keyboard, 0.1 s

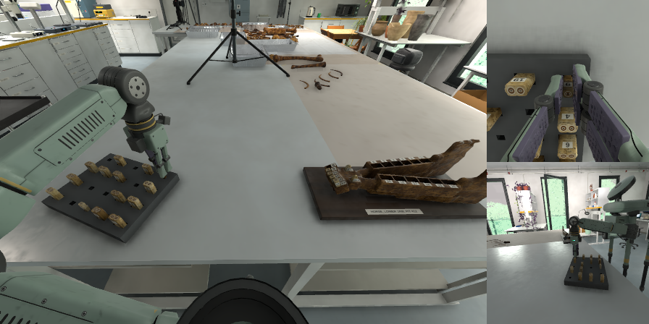R -247 384 385, 0 100 1, 94 0 -35, 11. Base. Head -1 43. Camera 451, 0 68 73, 100 0 0

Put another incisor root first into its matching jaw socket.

> r13 x4
